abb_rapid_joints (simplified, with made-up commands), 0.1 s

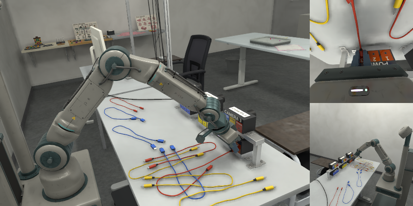R joints 13 37 -6 93 28 24 -40, 697 -166 47, 49 -1 -87, 0 100 0, 10. Torso joints 344. Base. Camera 166 -804 609, 30 87 -40, 93 -37 -9
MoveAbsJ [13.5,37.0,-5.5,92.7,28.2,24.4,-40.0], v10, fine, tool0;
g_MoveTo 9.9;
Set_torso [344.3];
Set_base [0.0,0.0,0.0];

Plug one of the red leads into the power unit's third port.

MoveAbsJ [13.6,36.9,-5.4,92.8,28.3,24.6,-40.1], v20, fine, tool0;
g_MoveTo 24.9;
